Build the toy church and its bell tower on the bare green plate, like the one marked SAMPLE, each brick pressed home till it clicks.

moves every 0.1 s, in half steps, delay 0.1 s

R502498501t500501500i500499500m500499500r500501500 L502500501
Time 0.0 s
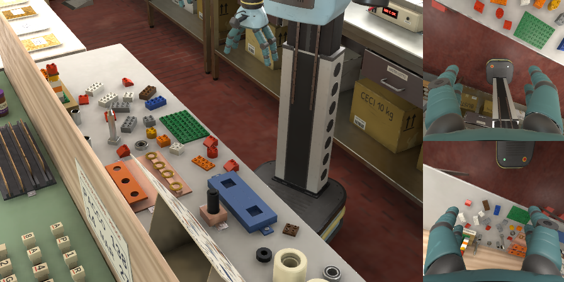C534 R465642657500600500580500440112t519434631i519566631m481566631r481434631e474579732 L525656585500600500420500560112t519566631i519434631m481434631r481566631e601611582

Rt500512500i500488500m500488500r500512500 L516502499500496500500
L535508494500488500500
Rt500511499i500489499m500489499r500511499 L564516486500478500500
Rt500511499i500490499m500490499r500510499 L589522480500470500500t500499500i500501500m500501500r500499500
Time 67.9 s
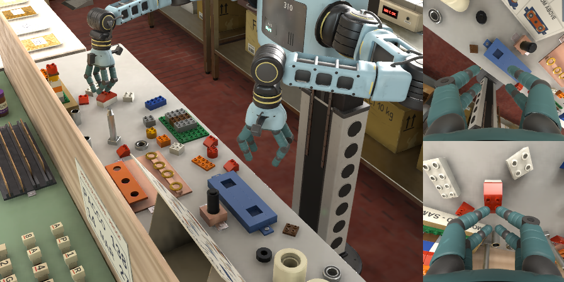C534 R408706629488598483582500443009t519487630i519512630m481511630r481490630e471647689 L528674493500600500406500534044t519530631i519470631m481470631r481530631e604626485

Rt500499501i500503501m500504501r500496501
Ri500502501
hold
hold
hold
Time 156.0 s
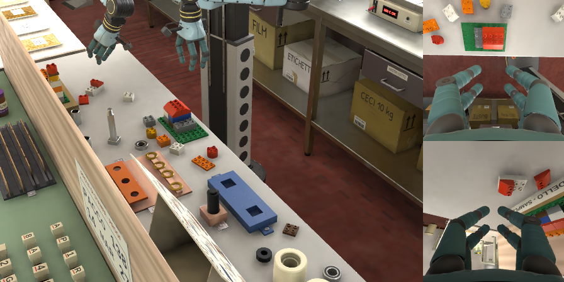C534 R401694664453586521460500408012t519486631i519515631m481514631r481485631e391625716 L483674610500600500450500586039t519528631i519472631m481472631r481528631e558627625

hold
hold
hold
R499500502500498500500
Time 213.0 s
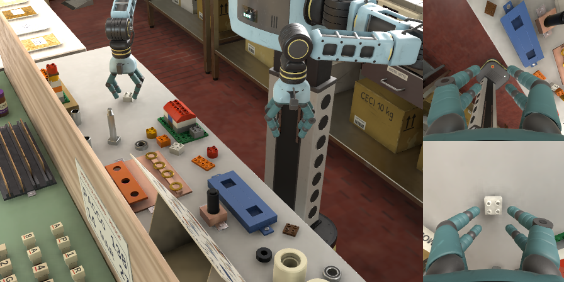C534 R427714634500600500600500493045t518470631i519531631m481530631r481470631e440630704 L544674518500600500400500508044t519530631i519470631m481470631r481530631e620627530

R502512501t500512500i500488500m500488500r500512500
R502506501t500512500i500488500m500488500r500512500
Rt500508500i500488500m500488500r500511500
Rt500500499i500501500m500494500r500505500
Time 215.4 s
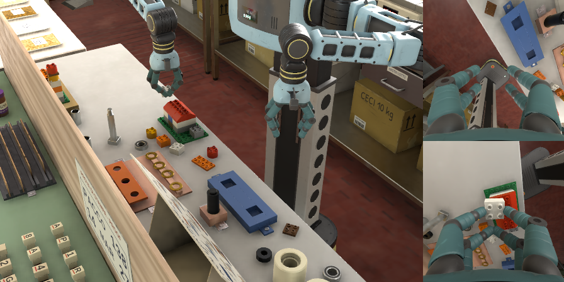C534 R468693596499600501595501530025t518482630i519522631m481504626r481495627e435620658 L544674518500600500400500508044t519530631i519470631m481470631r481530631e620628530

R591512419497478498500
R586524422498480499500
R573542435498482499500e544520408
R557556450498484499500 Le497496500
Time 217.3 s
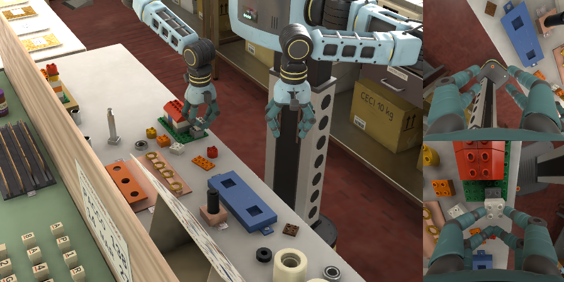C534 R490707576500600500587500549025t518482630i519522631m481504626r481495627e445627633 L544674518500600500400500508044t519530631i519470631m481470631r481530631e620627530

R489512514501502498500
R494510511
R498506506
R499506504
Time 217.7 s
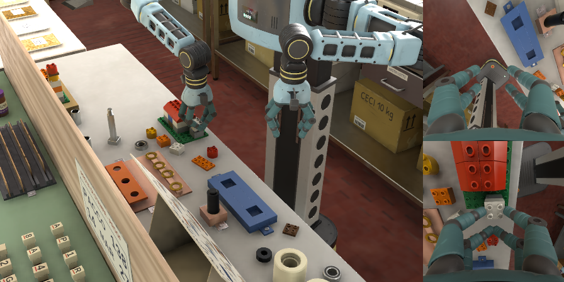C534 R488709578501600502588498548025t518482630i519522631m481504626r481495627e444628635 L544674518500600500400500508044t519530631i519470631m481470631r481530631e620627530

Rt500527487i500455471
R500508503
R500512503
R500516503
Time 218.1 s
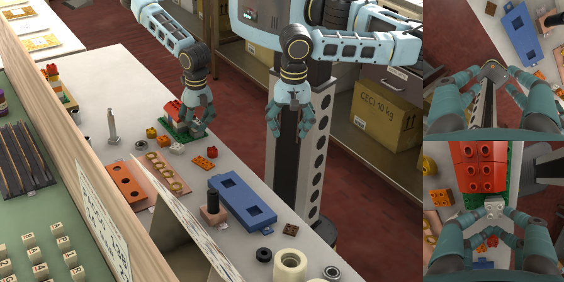C534 R488710578501600502588498548025t518482630i519522631m481504626r481495627e444628635 L545674518500600500400500508044t519530631i519470631m481470631r481530631e620627530

R499520504
R499520504
hold
Rt501529485i500457474
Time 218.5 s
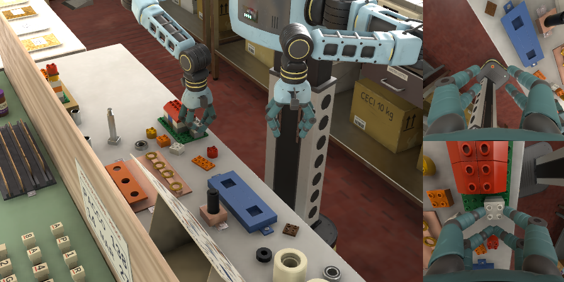C534 R488711578501600502588498548024t518481630i519522631m481504626r481495627e444629635 L545674518500600500400500508044t519530631i519470631m481470631r481530631e620627530

hold
hold
R499510504t500515494i500475490m500486492r500514492
R500504503498500499500t500499500i500499500m500501500r500501500 L496498505
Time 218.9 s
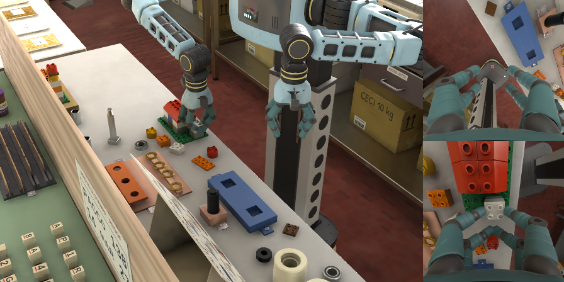C534 R488711578501600502588498548025t519482630i519523631m481505626r481494627e444629634 L545674518500600500400500508044t519530631i519470631m481470631r481530631e619627530

R500500503t500497500i500502500m500502500r500498500 L481504515503496500500
R500498503t500496500i500503500m500504500r500496500 L461510530506492499500
R499494504t500492501i500507500m500513502r500486502 L435518548508486499500
R499488504t500492501i500508500m500516503r500484503 L416524562511484499500
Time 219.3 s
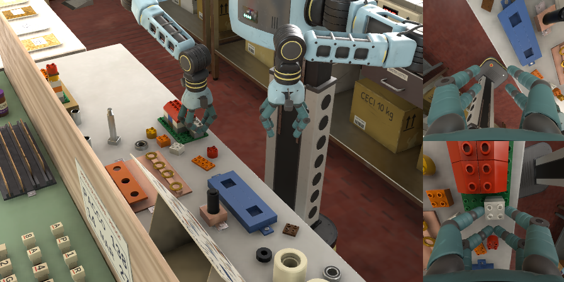C534 R488711578501600502588498548034t519476630i519527631m481510627r481489628e444629635 L538676523500600503400500503044t519530631i519470631m481470631r481530631e614628527

R495470506t500496501i500504500m500515503r500485503e497496500 L407526570513482500500e411500468
R489450511i500499500m500510502r500490502e488478521 L405528570514480501500e408502471
R472428526i500497500m500507502r500494501 L405528570513480503500e406504480
R455414541m500504501 L403528572515480504500
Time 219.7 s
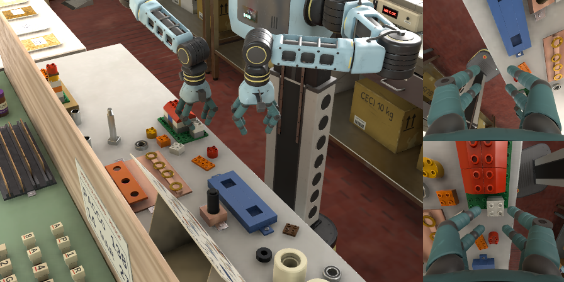C534 R485703580501600502588498548041t519472631i519530631m481525630r481474631e442625639 L521681535500599511400501491044t519530631i519470631m481470631r481530631e597628522

R441408553 L402528573515480504500
R432414561500500500500 L402530573515480504500
R424426568 L402528571514480505500
R418438573 L403528569514480505500
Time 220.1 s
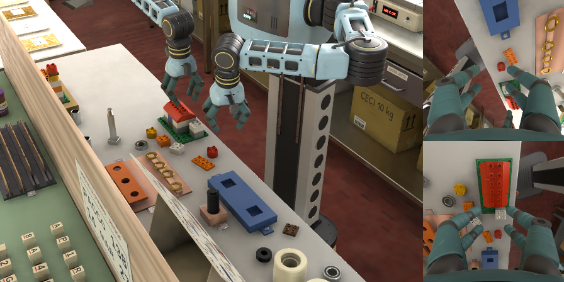C534 R473687590501600501588498548040t519472631i519528631m481527631r481473631e436618655 L503687548497598520402501479044t519530631i519470631m481470631r481530631e579631521

R413452576500500503500 L404530567514478505500
R409462578 L404532567514478505500
R406470581 L406534569512480507500e419522526
R406474581 L407536567512480507500
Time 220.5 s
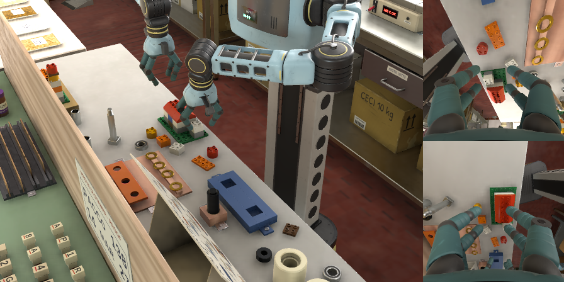C534 R459680602501600500588499548040t519472631i519528631m481527631r481473631e434617671 L487692558492596527405501468044t519530631i519470631m481470631r481530631e567635523

R406478581 L408540566512480507500
R406480581 L410542564512478507500
R409480578e522512586 L417542557511480509500
R414482575500500503500 L428540550508482509500
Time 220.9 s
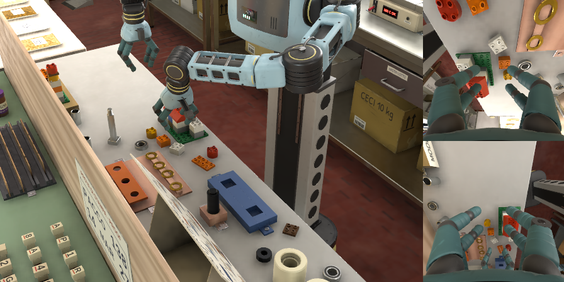C534 R439676618501600500588499548040t519472631i519528631m481527631r481473631e437621695 L467700572485593533411502455044t519530631i519470631m481470631r481530631e549641532

R429484562 L449536536507486508500
R448488548 L466530524
R471492528 L484520511502496504500
hold
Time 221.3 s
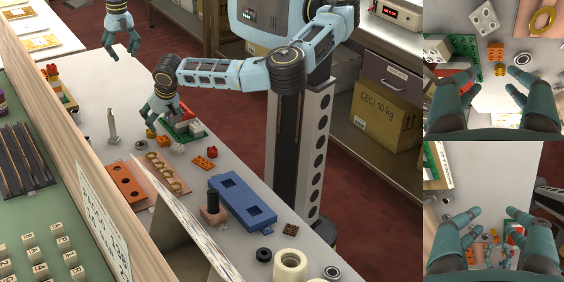C534 R428674627500600500588500548040t519472631i519528631m481527631r481473631e440623703 L459706577481591535413501450044t519530631i519470631m481470631r481530631e543645537

L501502498
hold
hold
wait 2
L504498498
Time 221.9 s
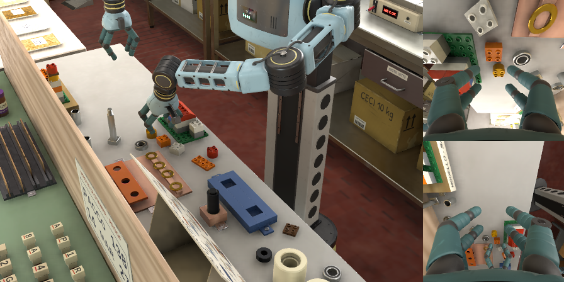C534 R428674628500600500588500548040t519472631i519528631m481527631r481473631e440623703 L459706577480591535414500450044t519530631i519470631m481470631r481530631e543645537

R504498498
hold
hold
hold
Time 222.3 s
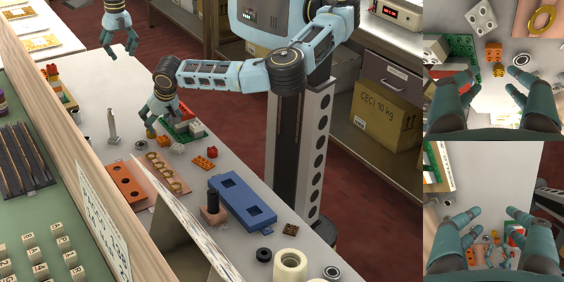C534 R428674627500600500588500548040t519472631i519528631m481527631r481473631e440623703 L459706577480591535414500450044t519530631i519470631m481470631r481530631e544645536

L504512498500498500500
L505526496
L505536496
L506536499
L504530501
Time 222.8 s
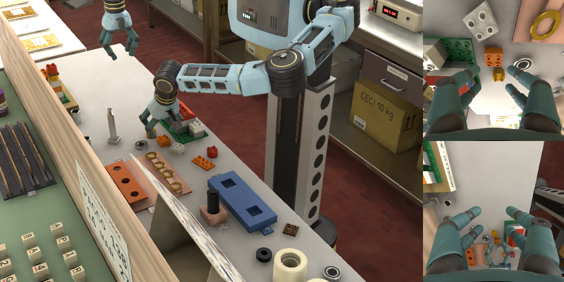C534 R428674627500600500588500548040t519472631i519528631m481527631r481473631e440623703 L460711577480591535414500449044t519530631i519470631m481470631r481530631e544648537

L503522500t500494500i500506500m500506500r500494500
L503514500t500488500i500512500m500512500r500488500
Lt500488500i500512500m500512500r500488500
L503502500t500489500i500511500m500512500r500489500
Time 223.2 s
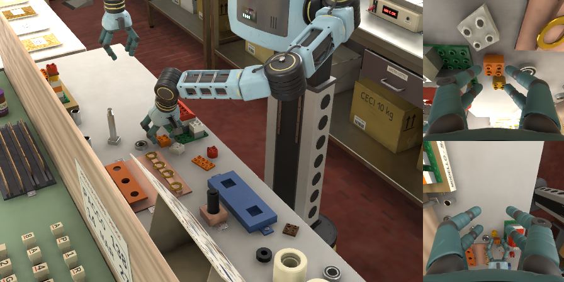C534 R428674627500600500588500548040t519472631i519528631m481527631r481473631e440623703 L460715577480591535414500449033t519524631i519475631m481474631r481525631e544649538

Lt500491496i500516494m500513495r500487495
Lt500481490i500532483m500526486r500474486
L504500501t500473485i500542473m500532478r500468478
L503496500i500541475m500524484r500476484
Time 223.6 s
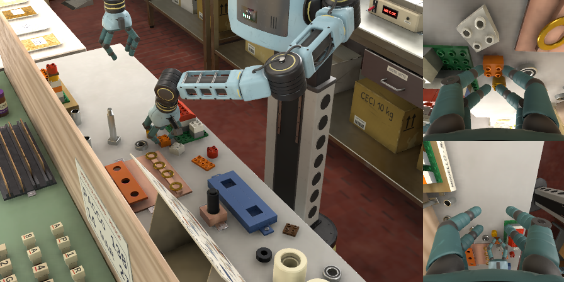C534 R428674627500600500588500548040t519472631i519528631m481527631r481473631e440623703 L460715577480591535414500449025t519521631i519479631m481492627r481508627e544649538

L503490500t500471486i500543473m500523484r500476484
L503472500
L504452501
L508424503
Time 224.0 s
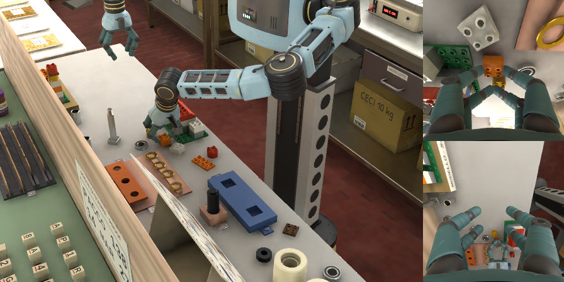C534 R428674627500600500588500548040t519472631i519528631m481527631r481473631e440623703 L460712576479591535414500449024t519520630i519479631m481495625r481505625e544647537

L517406508
L536404518500502500500
L558418530
L581448543
